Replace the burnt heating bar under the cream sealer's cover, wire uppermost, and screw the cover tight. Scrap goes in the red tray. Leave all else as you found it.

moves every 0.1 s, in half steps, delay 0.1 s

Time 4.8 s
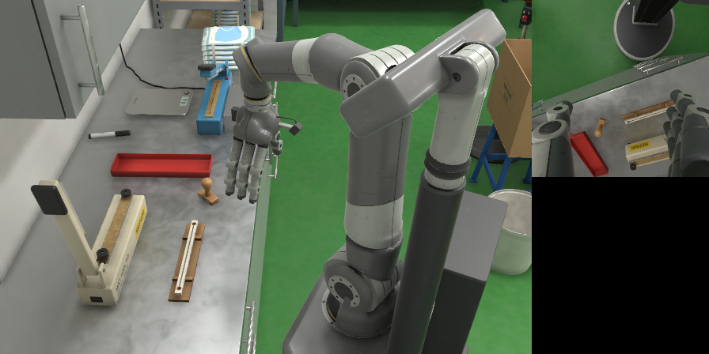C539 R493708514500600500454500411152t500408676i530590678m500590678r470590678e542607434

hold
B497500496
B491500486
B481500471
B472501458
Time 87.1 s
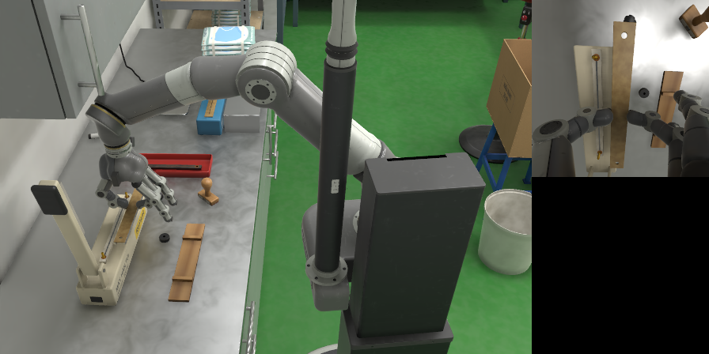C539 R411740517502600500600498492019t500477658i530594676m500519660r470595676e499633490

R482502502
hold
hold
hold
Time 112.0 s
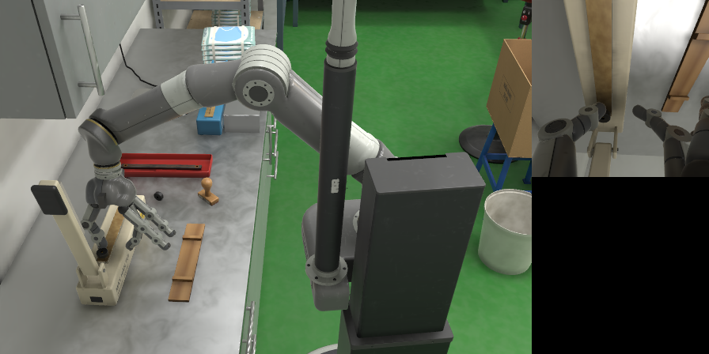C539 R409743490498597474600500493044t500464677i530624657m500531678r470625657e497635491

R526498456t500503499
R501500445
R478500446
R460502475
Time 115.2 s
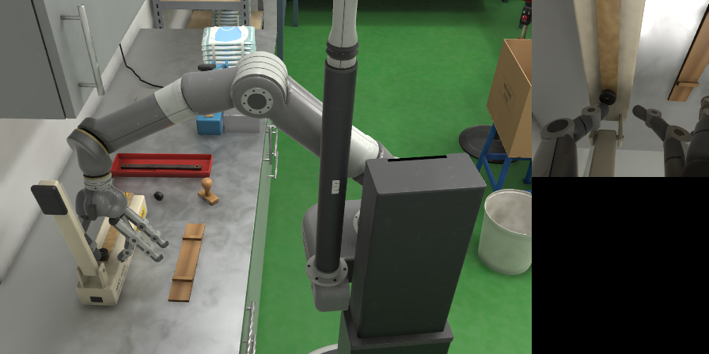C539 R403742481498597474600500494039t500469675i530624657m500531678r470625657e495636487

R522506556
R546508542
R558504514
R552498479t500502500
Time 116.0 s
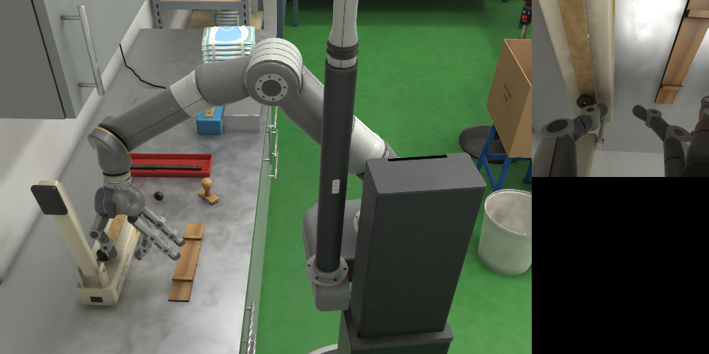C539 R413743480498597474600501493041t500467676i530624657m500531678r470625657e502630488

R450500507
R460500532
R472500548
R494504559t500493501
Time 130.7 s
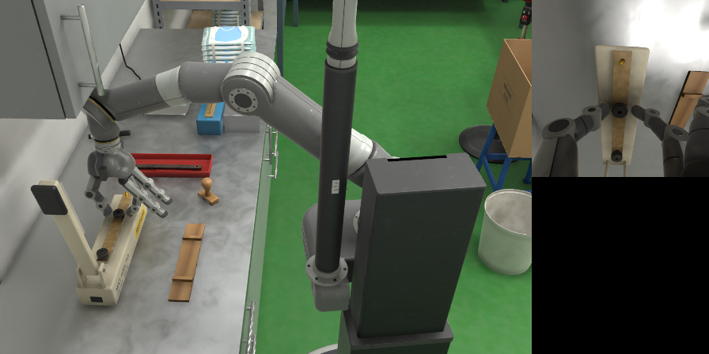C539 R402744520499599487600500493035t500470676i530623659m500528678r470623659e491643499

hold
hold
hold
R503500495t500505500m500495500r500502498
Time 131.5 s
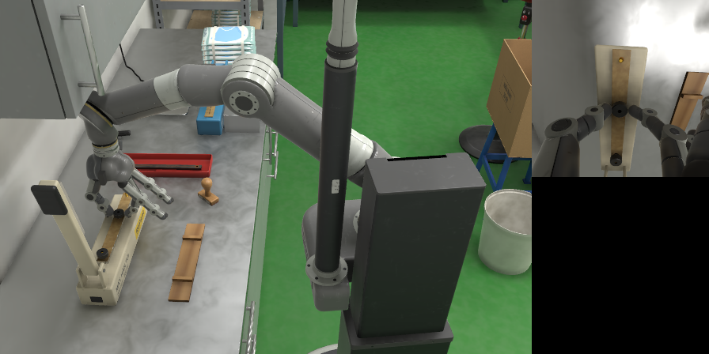C539 R402744519499600492600500493026t500474676i530625656m500524678r470622659e491642495

Rt500504500
Rt500502499i500498501m500496498r500502498
R500498500t500505498i500493506m500491496r500499501
R500488500t500507497i500493506m500487495r500494505
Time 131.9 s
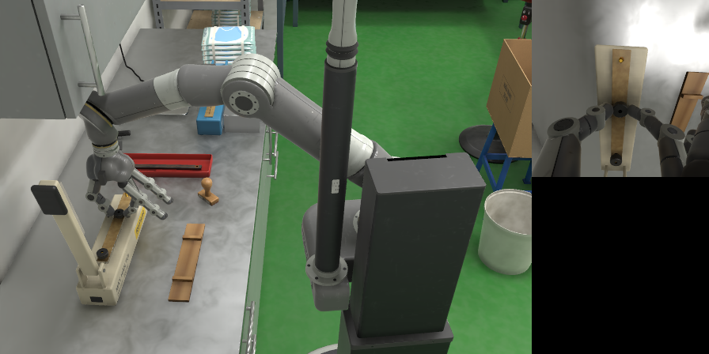C539 R402744519499600491600500493022t500476676i530624657m500521678r470622660e491642495

R503474504i500492506m500488496r500491507
R503462524t500508497i500492506r500491507
R505462550t500508498i500492506r500492506
R506478574i500492505r500492505
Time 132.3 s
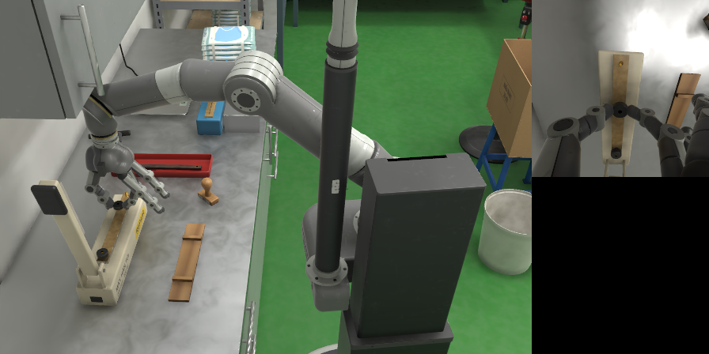C539 R402737522499600492600500493020t500477675i530614665m500520677r470613666e492641496

R506496584t500507498i500492505r500495503
R503508566i500492505m500488496r500497502
R500510540i500492505r500495503
R500506518i500492505
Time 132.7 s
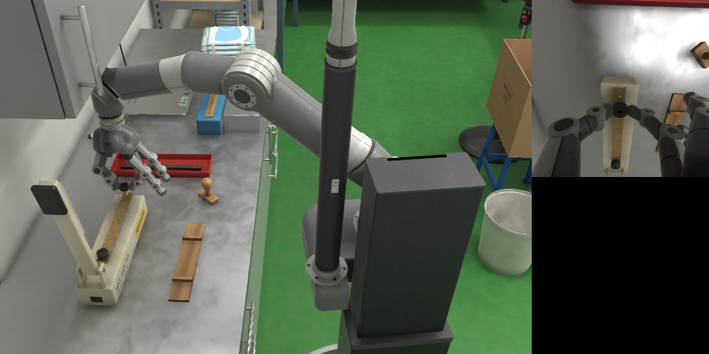C539 R403737538500600491600500493020t500477675i530605671m500520677r470608670e491643504

Ri500491504r500497502
Ri500494503r500498501
R500498498
hold
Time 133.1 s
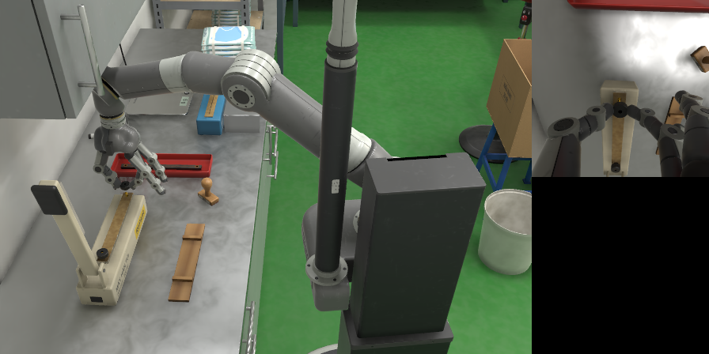C539 R403737539499600491600500493020t500477675i530596676m500520677r470603673e491644505

hold
R500502502i500498500r500498501
R498506502500498500500
R498510502
R498510500
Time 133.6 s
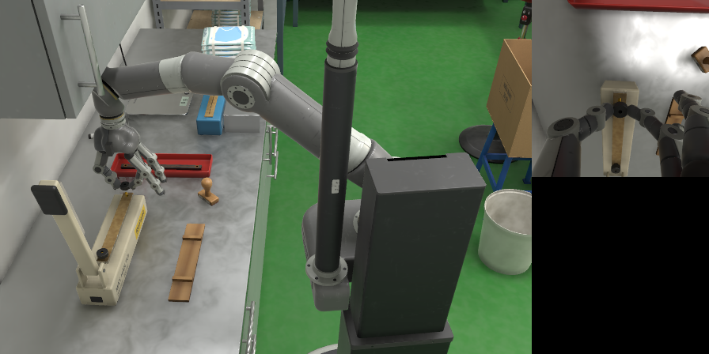C539 R403738539500600491600500493020t500477675i530594676m500520677r470601674e490645505

R500510500
R500510500
R500512500
R502510500
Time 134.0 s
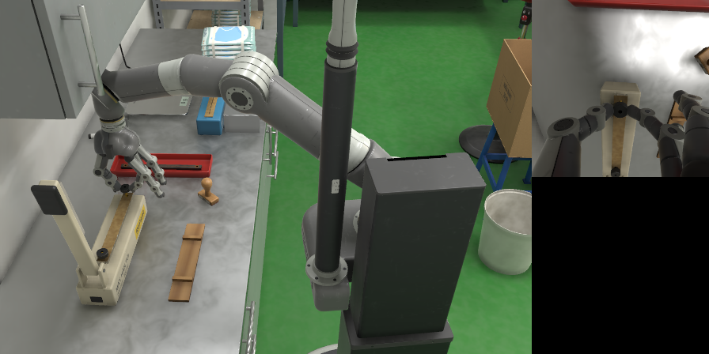C539 R403740539500600491600500494020t500477675i530594676m500520677r470600674e490646505

R502508500t500504499m500493498r500499500
R500504500t500501500m500499500r500499500
R500504500t500499500m500501500r500501500
Rt500497500m500502500r500501500
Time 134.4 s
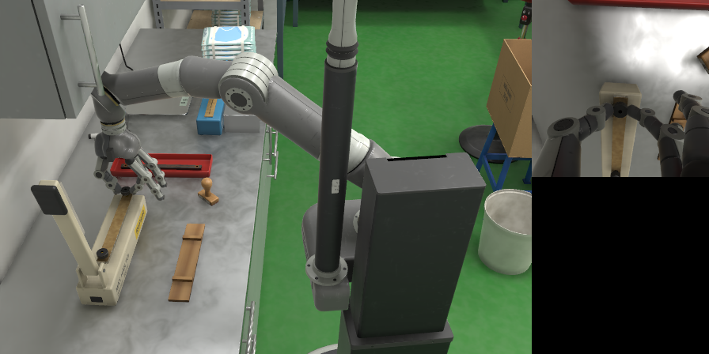C539 R403742539500600491600500494021t500477675i530594676m500521678r470599675e489646505

Rt500496500m500503500
Rt500493500i500506498m500507500r500504498
R502498502496500501500t500493500i500518491m500507500r500512492
R504498501486500502500i500518490m500506500r500517488
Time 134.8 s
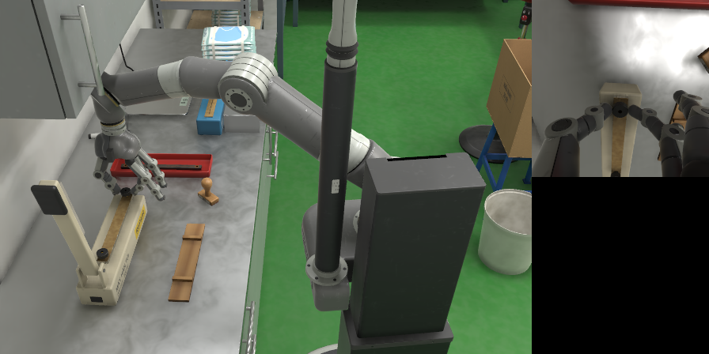C539 R403743539500600491600500494026t500474676i530594676m500523678r470601674e489646505

R506498503480500501500i500516490r500515489
R508500503478500501500i500515489r500513490
R506500501480500501500r500509493
R504498499488500502500i500509493
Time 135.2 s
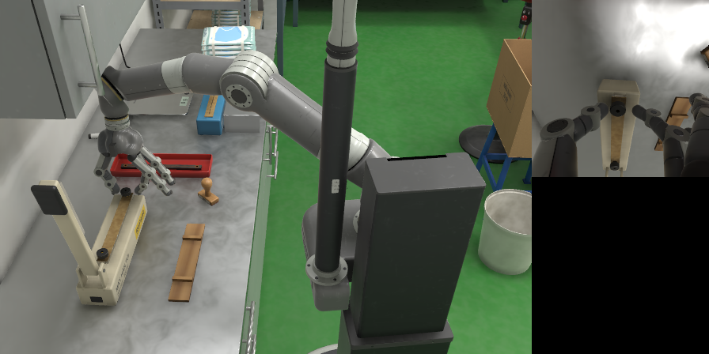C539 R404742540499598479600500494039t500468676i530615664m500530678r470619662e490648511

hold
Rr500501499
hold
R507502507i500501499
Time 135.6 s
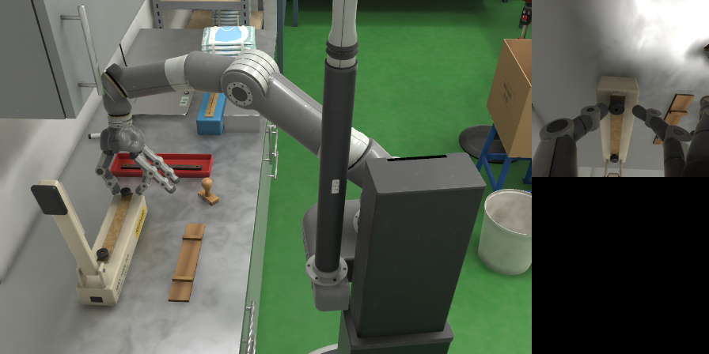C539 R404742539498597474600500494039t500468676i530623658m500530678r470624657e490648514

R522500525
R537498533r500502498
R554500525
R555500501
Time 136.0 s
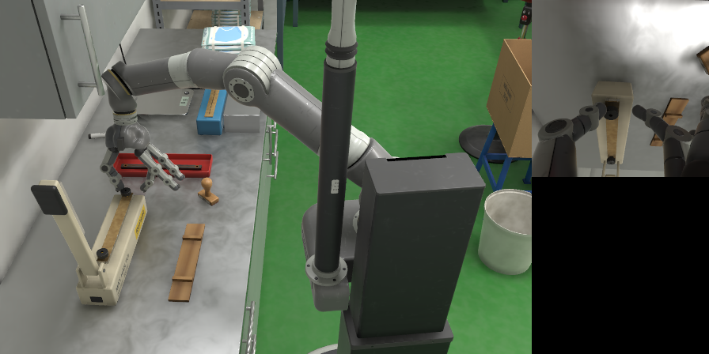C539 R408742544498597474600500494043t500464676i530624657m500530678r470623659e492646515

R542498468t500504500
R519500449t500503500
R494500442t500501500
R471500453t500499500
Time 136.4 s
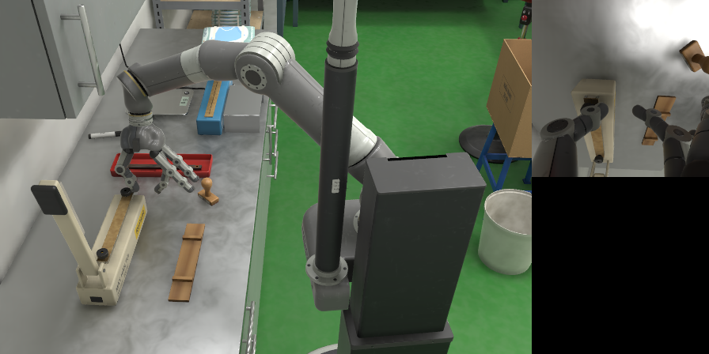C539 R417742541497597474600501493039t500468676i530625657m500530678r470623659e498638512

R455500482t500498500
R451502511
R460502536t500496501
R481502549
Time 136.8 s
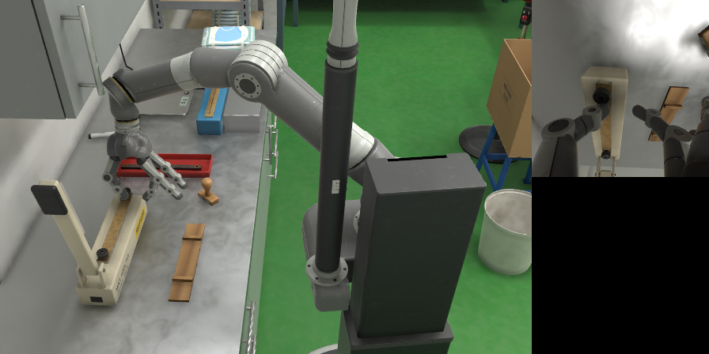C539 R409742534498597474600500494037t500470675i530625657m500530678r470623659e493643510

R508502555t500497501
R531502546500502500500
R550500529t500503500
R555498503t500505499
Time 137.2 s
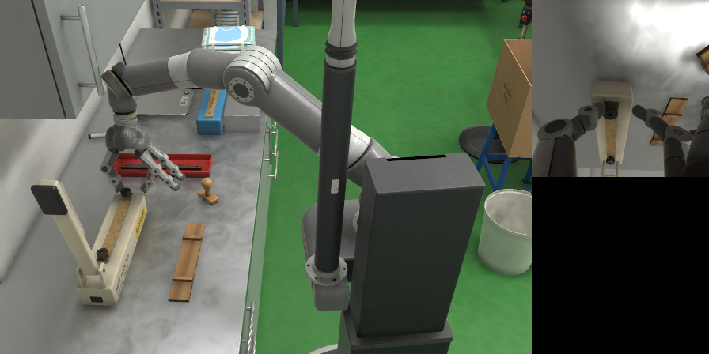C539 R408742543498597474600500494045t500462677i530625657m500530678r470623659e492647515

R544498470t500506499
R521498447t500505499
R494500440
R472502455
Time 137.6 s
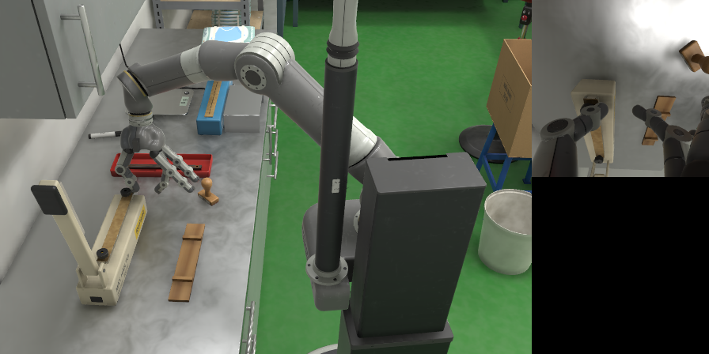C539 R417742539498597474600501493038t500469676i530625657m500530678r470623659e498638512

R455500484t500498500
R453500511
R462502535t500496501
R481502551t500495501
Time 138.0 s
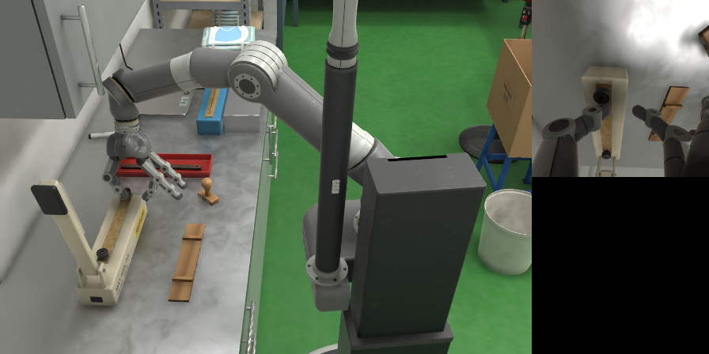C539 R409742534499597474600500494036t500471675i530625657m500530678r470623659e493643510

R508502557
R533502546
R550500527
R555498501t500504499
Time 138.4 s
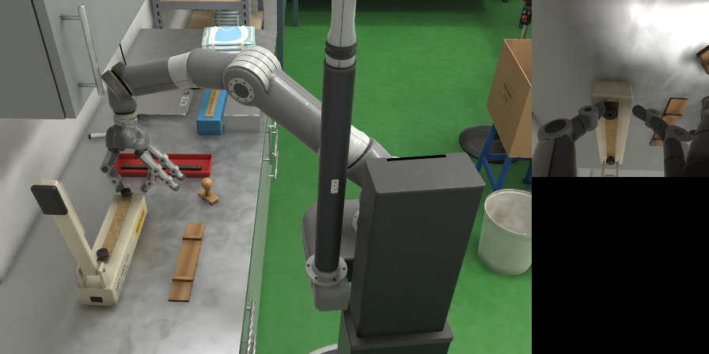C539 R408743543498597474600500494044t500463677i530625657m500530678r470623659e492647515

R545498472t500505499
R523498448t500506499
R494500438
R471500453
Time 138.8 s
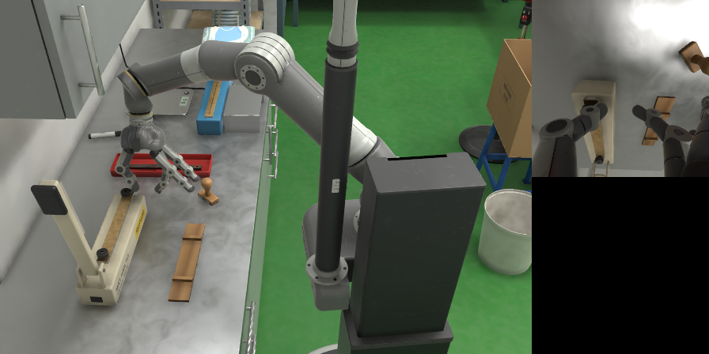C539 R417742541498597474600500493040t500467676i530625657m500530678r470623659e498638512

R457502484t500499500
R455502510
R462500533t500497501
R481502549t500496501
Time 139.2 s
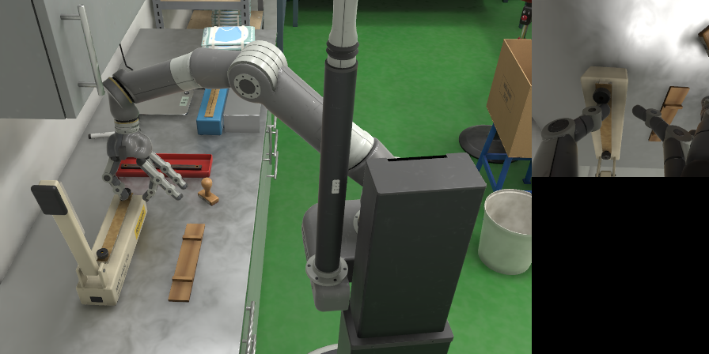C539 R410742533498597474600500494036t500471675i530625657m500530678r470623659e493643510

R508502557t500497501
R533502548
R550500529
R555500501t500504499
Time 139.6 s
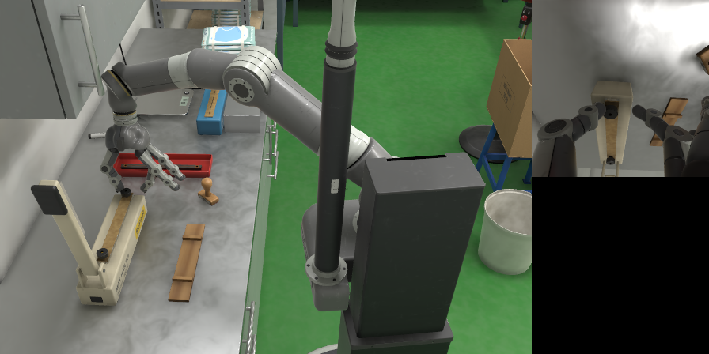C539 R408742543498597474600500494044t500463677i530625657m500530678r470623659e492647515

R544500470t500505499
R523498448t500505499
R496498438t500503500
R473500453
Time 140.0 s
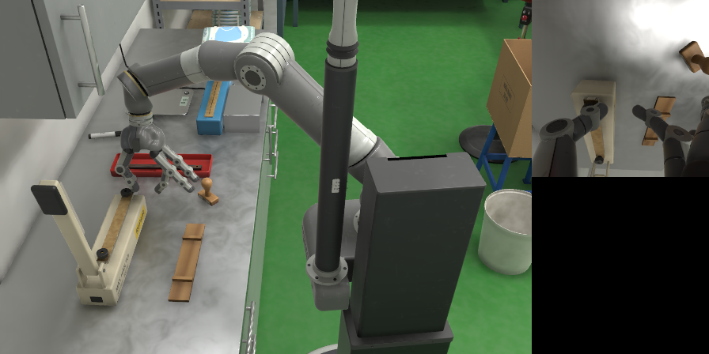C539 R417742540498597474600501493039t500468675i530625657m500530678r470623659e498639512

R457502484t500499500
R453500512
R462500533t500497501
R481502549t500496501
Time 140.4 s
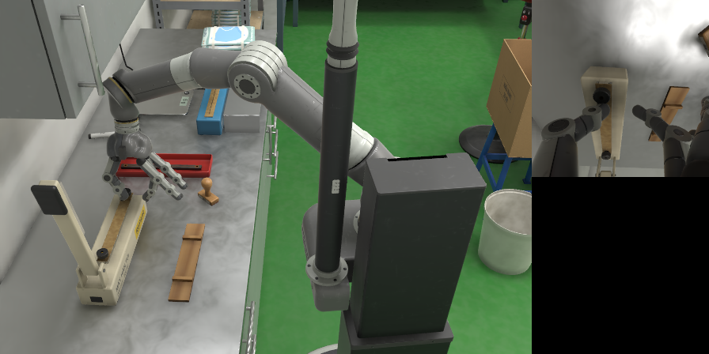C539 R409742534499597474600500494037t500471675i530625657m500530678r470623659e493643510

R508504555t500497501
R533502548
R550500529
R555500501t500504499
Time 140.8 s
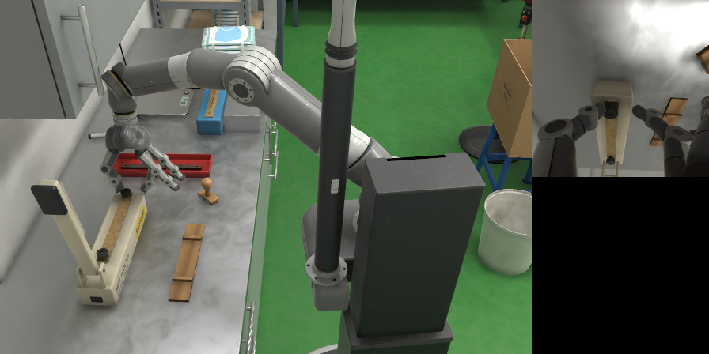C539 R407743542498597474600500494044t500463677i530625657m500530678r470623659e492647515

R544500470t500505499
R523498448t500505499e521468479
R496498438t500503499
R473500453
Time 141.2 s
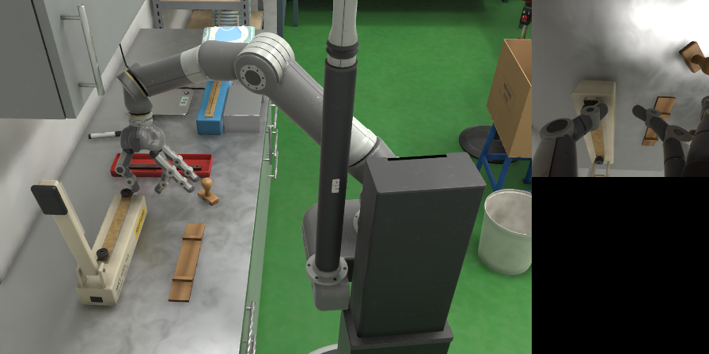C539 R417742540498597474600501493039t500468676i530625657m500530678r470623659e498639512

R457502484t500499500
R453500512
R462500533t500497501
R477502541t500496501
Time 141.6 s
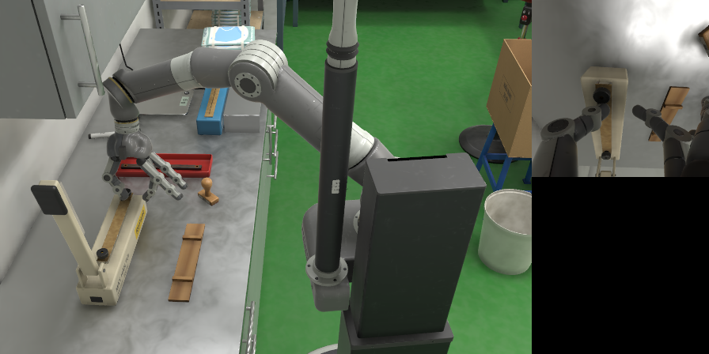C539 R409742534499597474600500494037t500470675i530625657m500530678r470623659e493643511

R494504529t500497501
hold
hold
R503500504
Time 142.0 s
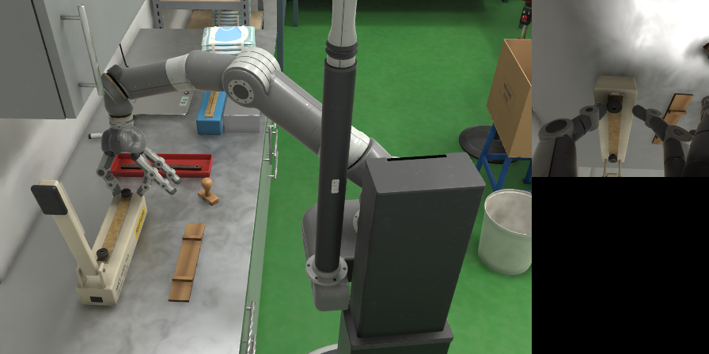C539 R405743539498596474600500494042t500465676i530625657m500530678r470623659e491648514

R508500511t500502500
R518500528
R533500536t500504500
R550500529t500505499
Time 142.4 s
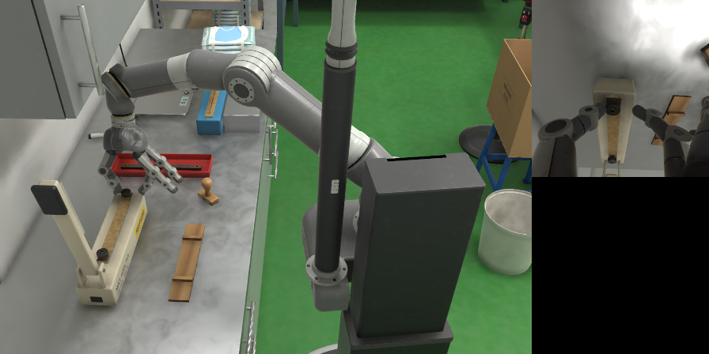C539 R407743541498597474600500494044t500464677i530625657m500530678r470623659e492647515

R559500506t500506499
R548498467
R525498444t500501500
R492498439t500499500
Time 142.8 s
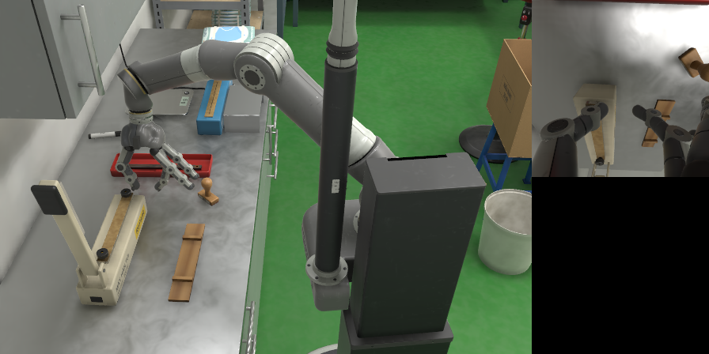C539 R417743542498596474600501493039t500468676i530625657m500530678r470623659e498639514

R466500456
R450500487
R452500517
R462500535
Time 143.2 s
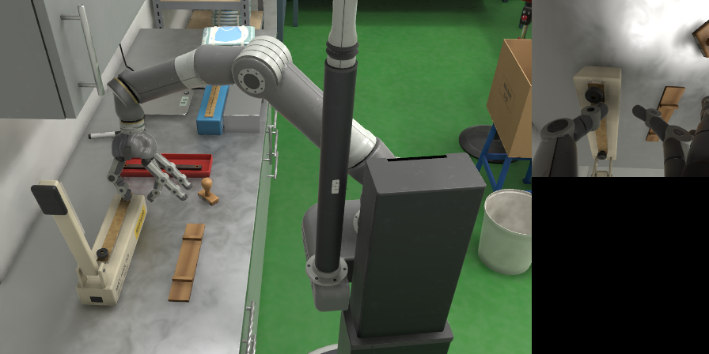C539 R412742533498597474600500494038t500469676i530625657m500530678r470623659e495640510

R482502549
R506504556
R529504550
R553502533
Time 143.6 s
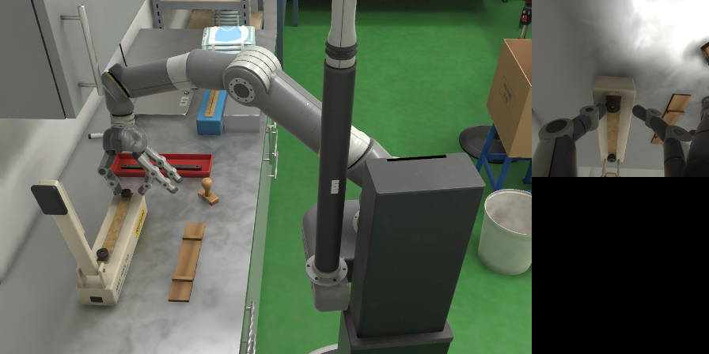C539 R406742539498597474600500494042t500465676i530625657m500530678r470623659e492647515

R561500506t500504499
R548498469
R523500446
R490500441
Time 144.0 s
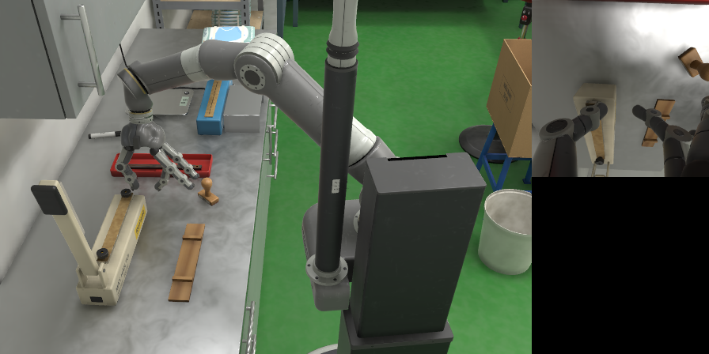C539 R417742542498596474600501493040t500467676i530625657m500530678r470623659e498639514

R466500456
R452500486
R452500515
R464500535
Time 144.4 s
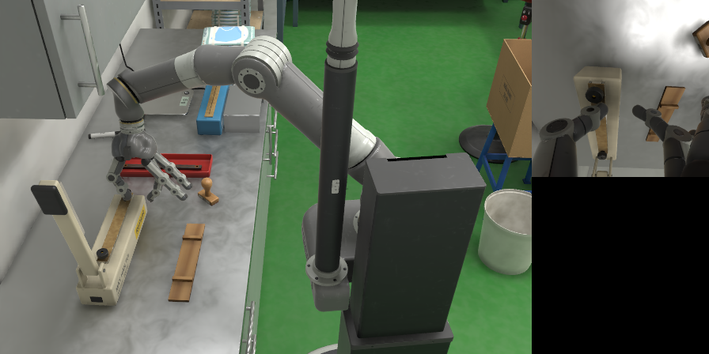C539 R411742533498597474600500494039t500468675i530625657m500530678r470623659e495641510

R482502549t500498501
R505504554
R531506550t500499501
R553504533
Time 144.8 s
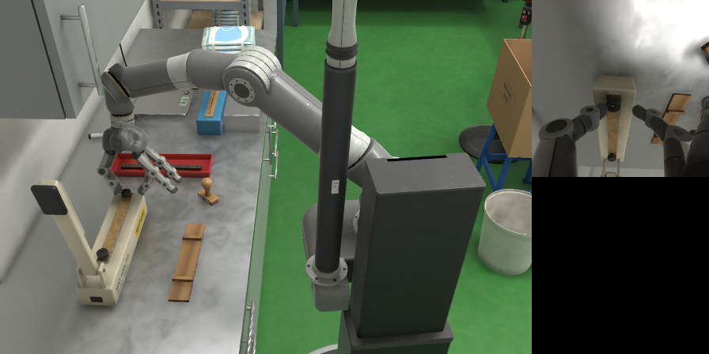C539 R406742539498597474600500494041t500466676i530625657m500530678r470623659e492647515

R561502506t500504500
R548498469t500504499
R523498446t500502499
R490498441
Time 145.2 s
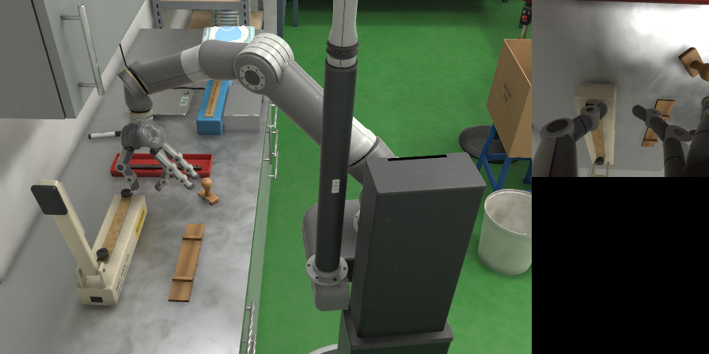C539 R417743542498596474600501493041t500466676i530625657m500530678r470623659e498639514

R466500456
R452502486
R450500515
R460500536
